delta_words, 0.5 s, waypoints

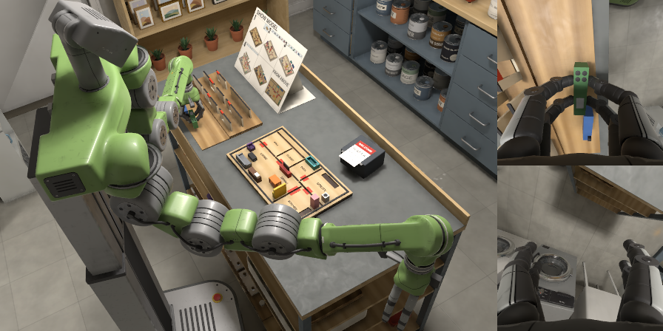R 271 1054 533, 0 100 0, 61 0 79, 126, tips 18 -74 147, 18 74 147, -18 74 147, -18 -74 147. L -361 1297 1513, 0 100 0, -95 0 -31, 15, tips 18 16 146, 18 -15 146, -18 -15 146, -18 15 146. Base. Camera 1353, -7 73 68, 100 10 0

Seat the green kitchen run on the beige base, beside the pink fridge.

R near 1 tipaway 0 L right 98 up 62 near 37 cw 11 close 14t500488496i500517493m500518492r500482492 B500500500
